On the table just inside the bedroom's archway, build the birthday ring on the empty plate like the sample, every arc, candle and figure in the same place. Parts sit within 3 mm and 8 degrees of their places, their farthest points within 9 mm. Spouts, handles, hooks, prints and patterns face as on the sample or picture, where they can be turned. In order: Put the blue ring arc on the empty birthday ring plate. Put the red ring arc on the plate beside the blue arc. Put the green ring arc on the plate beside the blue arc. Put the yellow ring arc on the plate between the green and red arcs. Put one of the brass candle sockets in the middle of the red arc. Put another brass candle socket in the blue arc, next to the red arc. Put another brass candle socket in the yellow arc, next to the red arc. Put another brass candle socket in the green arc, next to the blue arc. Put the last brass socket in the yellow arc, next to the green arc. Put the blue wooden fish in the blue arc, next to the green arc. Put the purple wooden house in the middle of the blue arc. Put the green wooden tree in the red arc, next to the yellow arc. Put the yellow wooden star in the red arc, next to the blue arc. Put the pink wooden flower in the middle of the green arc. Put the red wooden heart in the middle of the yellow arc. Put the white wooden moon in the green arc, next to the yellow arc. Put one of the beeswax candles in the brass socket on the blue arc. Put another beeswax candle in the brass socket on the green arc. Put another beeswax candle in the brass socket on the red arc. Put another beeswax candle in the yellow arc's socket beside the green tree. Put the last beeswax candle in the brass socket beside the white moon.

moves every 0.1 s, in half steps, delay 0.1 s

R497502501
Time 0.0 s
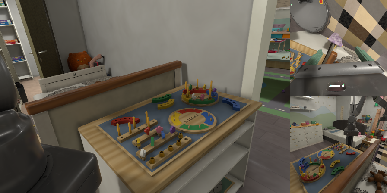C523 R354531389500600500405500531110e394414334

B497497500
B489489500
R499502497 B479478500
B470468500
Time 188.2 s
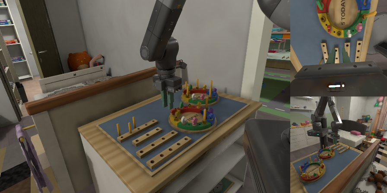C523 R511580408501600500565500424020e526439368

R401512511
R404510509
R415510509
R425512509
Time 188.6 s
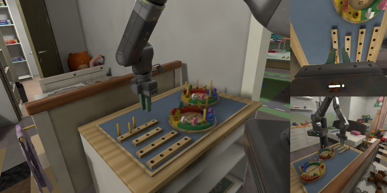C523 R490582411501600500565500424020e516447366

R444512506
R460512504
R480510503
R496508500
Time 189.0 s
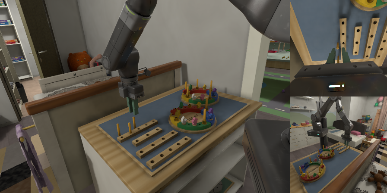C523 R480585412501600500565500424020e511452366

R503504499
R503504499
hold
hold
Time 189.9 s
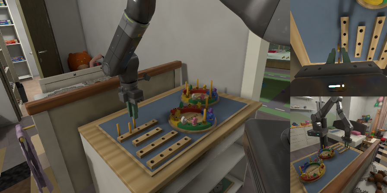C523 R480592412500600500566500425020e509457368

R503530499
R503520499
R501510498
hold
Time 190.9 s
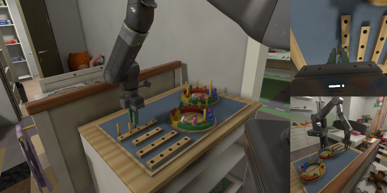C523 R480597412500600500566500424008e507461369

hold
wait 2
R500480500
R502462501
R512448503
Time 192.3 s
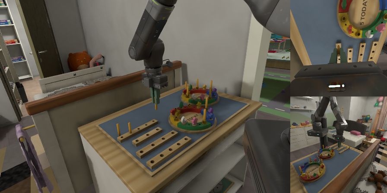C523 R510580425500600500566500424008e528445376

R588484539
R588484539
R589486537
R589488537
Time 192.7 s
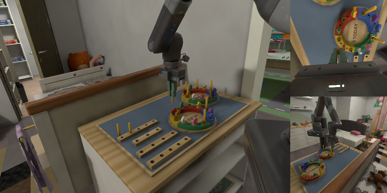C523 R529577434500600500566500424008e540443382

R585494536
R574506531
R557518525
R533528513
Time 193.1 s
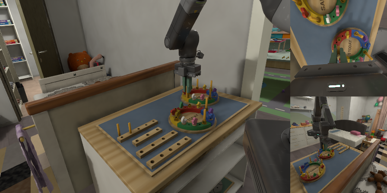C523 R545579441500600500566500424008e550444388

R511532504
R501524498
R499510497
R501504498
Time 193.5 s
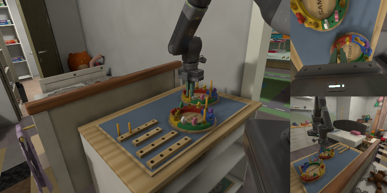C523 R547584442500600500566500424008e549448391

R501504498
hold
R501500498
hold
hold
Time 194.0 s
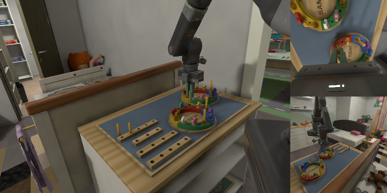C523 R547585442500600500566500424008e549448391

hold
R499500497
R499504497
R499508497
R501508498
R501506498
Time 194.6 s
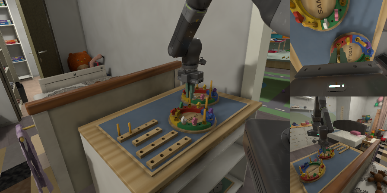C523 R546586442500600500566500424008e549450392

R501506498
R501508498
R501510498
R501512496
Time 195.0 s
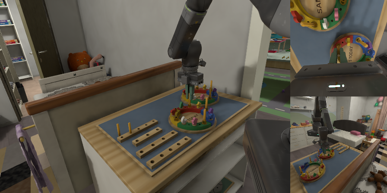C523 R546588442500600500566500424008e548451393

R501512496
R501512498
R501514498
R501514496
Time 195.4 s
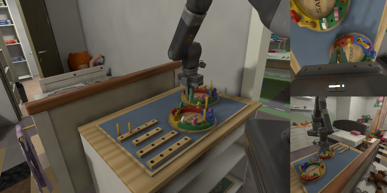C523 R546590442500600500566500424008e548452393

R501516496
hold
hold
R501508496
R501500496500500500512
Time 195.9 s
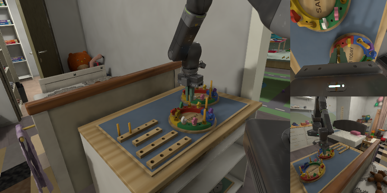C523 R546590442500600500566500424008e548452393

R501498496
hold
hold
R501494498
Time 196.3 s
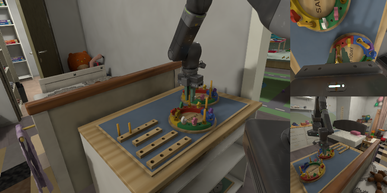C523 R546590442500600500566500425020e548452393

R501476498
R499456497
R490442492
R474440483
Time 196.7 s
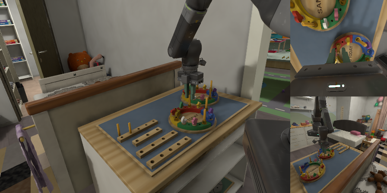C523 R546583442500600500566500424020e549446389

R448460469
R426484454
R415500447
R415506447
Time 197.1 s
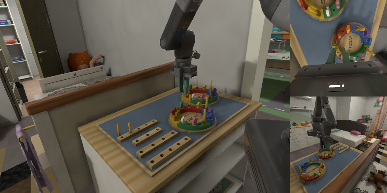C523 R533577434500600500566500425020e541442381

R418510446
R417510448
R415510447
R415508447
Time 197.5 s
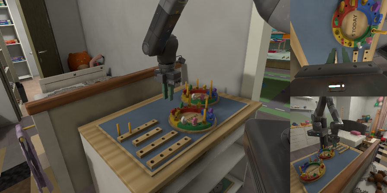C523 R514579423501600500566500424020e529443374

R417508448
R417510448
R417510450
R418508451
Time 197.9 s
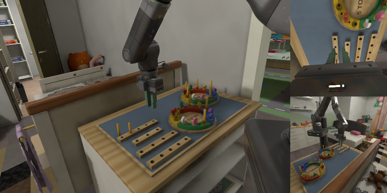C523 R495581412501600500566500424020e518445366

R428510454
R440510461
R453510471
R468512479
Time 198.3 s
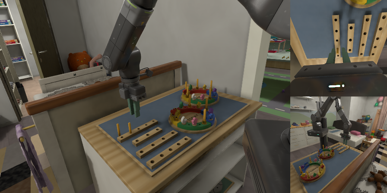C523 R480584403501600500566500424020e510448360

R483510489
R494506498
R500504500
R503506499
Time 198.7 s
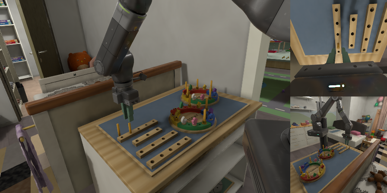C523 R476586401500600500566500424020e508450359

hold
hold
hold
R502512501
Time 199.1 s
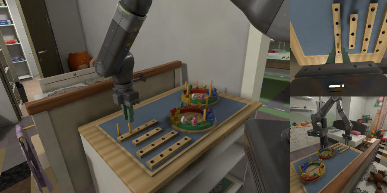C523 R477587400500600500566500424020e507450360

R501528503500502500500
R499538502
R500538500
R501530498
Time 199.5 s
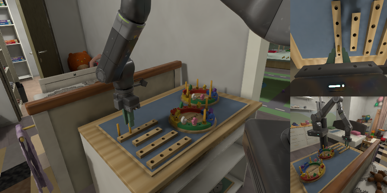C523 R476594401500600500565500424020e505456362

R503520499
hold
R500500500
R500498500499500502480
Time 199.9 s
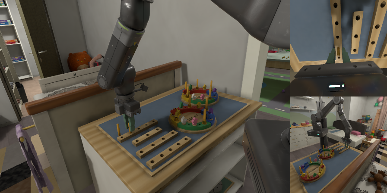C523 R477597401500600500565500424020e504458363

hold
R501498498500500500500
R501498498
hold
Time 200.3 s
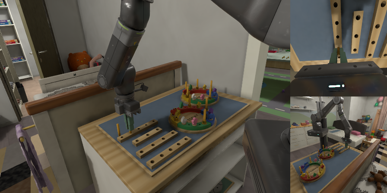C523 R476597401500600500565500424008e504458363

hold
R502480501
R504458501
R518444509
R537444521
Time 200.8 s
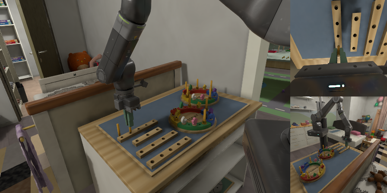C523 R477591401500600500565500424008e505455362

R561456537
R579468550
R588478556
R589482557
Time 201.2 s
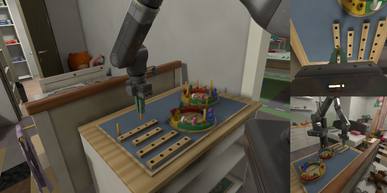C523 R494582412500600500565500424008e518446367

R590484555
R589482557
R589484557
R588486554
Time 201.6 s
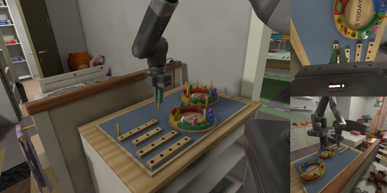C523 R511579423500600499565500424008e527443374

R580494549
R566506541
R542522525
R520530510
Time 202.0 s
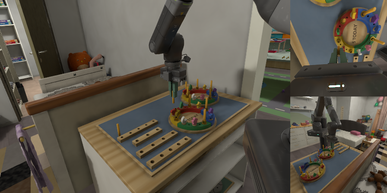C523 R527579433500600499565500424008e538444381

R506522502
R502512501
R501506498
R501504498
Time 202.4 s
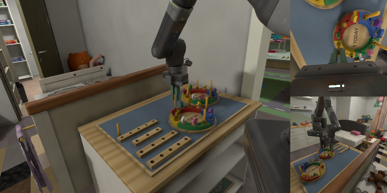C523 R528584434500600500565500424008e538447385

hold
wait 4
R500498496
hold
hold
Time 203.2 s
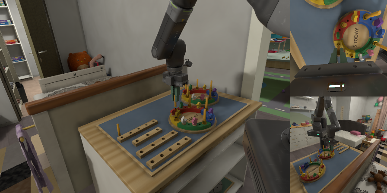C523 R528584434500600500565500424008e538448385

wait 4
R501500498
R502502501
R502504501
R501508498
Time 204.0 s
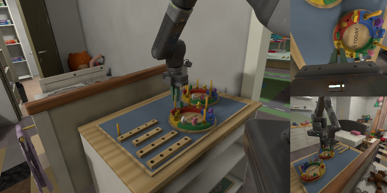C523 R528585434500600500565500424008e537448385

R501508498
R501508498
R501508498
R501508498
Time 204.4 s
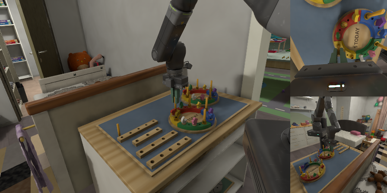C523 R528587434500600500565500424008e537450386

R501510498
R501512498
R503512499
R503514499
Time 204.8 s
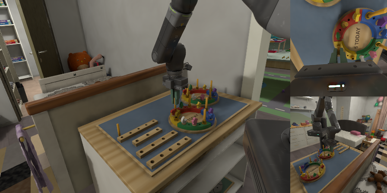C523 R528589434500600500565500424008e537451387

R503516499
R501516498
R501516498
hold
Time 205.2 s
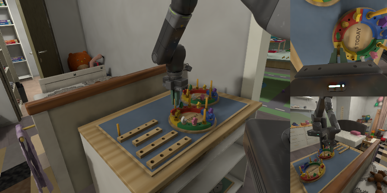C523 R528590434500600500565500424008e536452387

hold
R503506499
R503500499502500501513
R503498499
hold
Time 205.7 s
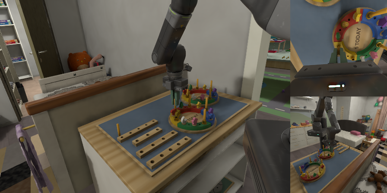C523 R528590434500600500565500424008e536451387

hold
hold
hold
R501494498
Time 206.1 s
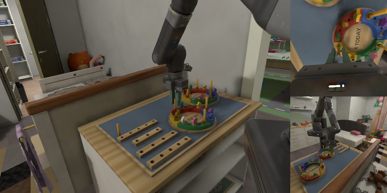C523 R528590434500600500565500424021e536451387

R501476498
R498454495
R487440489
R471440482
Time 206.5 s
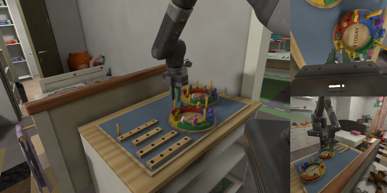C523 R527581433500600500565501424021e538445383

R446462468
R423488457
R412504450
R412510450
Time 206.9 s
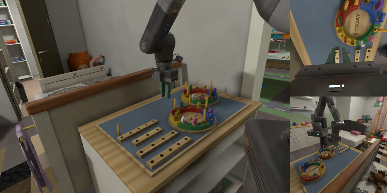C523 R511577425500600500565500424021e530442375

R414510451
R414510451
R412510450
R412512450
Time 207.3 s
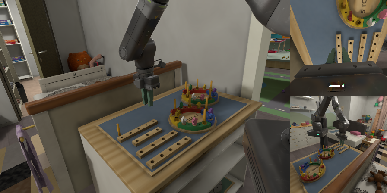C523 R492580415500600501565500424021e518445367

R414512451
R415510454
R424510457
R437512464
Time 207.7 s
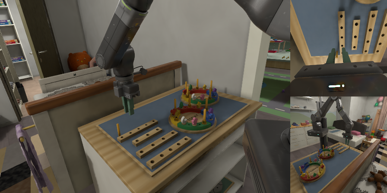C523 R475582406500600501565500424021e510449362

R451512472
R465512480
R483510489
R497506497
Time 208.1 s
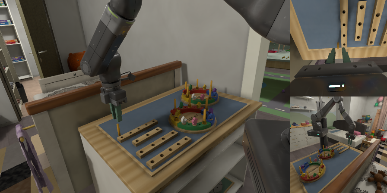C523 R465585400500600500565500424021e503454357

R502506501
R502506501
hold
hold
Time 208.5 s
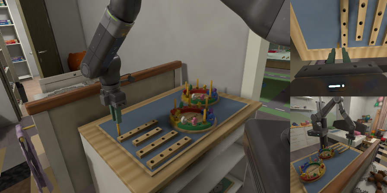C523 R465587400500600500565500424021e503454357

hold
hold
hold
R502498501
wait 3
R501514503
R500530504
R501538503
